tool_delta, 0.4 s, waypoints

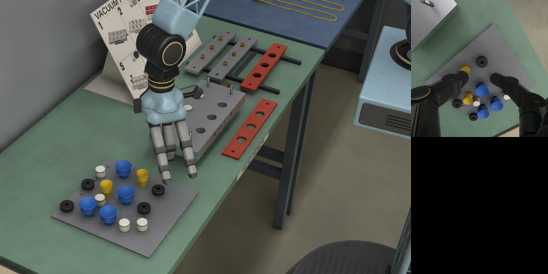R -53 1011 1229, 2 100 -3, 38 -4 -93, 34, tips 0 -30 176, 30 124 157, 0 28 178, -30 123 159. Base. Camera 1144, 3 62 78, 100 -5 0

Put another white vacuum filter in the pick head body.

R436586513500500490501t500499500i500500500m500500500r500502498 B500500500
